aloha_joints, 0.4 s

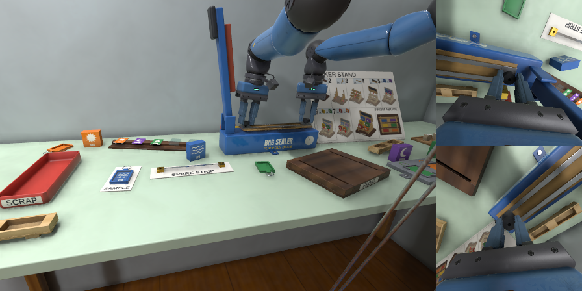R joints -17 29 54 0 -83 48, 572 -65 105, 0 -1 -100, 52 85 -1, 25. L joints -9 25 60 -8 -86 13, 571 170 107, -1 14 -99, -5 99 14, 27. Torso joints 845. Base. Camera -108 446 299, 90 -24 -37, -25 -97 3
[-0.154, 0.432, 1.043, -0.134, -1.504, 0.219, 0.29, -0.299, 0.498, 0.940, -0.005, -1.440, 0.845, 0.27, 0.845, 0.000, 0.000, 0.000]

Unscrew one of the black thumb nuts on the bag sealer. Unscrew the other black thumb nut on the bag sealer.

[-0.160, 0.431, 1.040, -0.153, -1.492, 1.154, 0.19, -0.299, 0.495, 0.942, -0.005, -1.435, -0.112, 0.19, 0.845, 0.000, 0.000, 0.000]
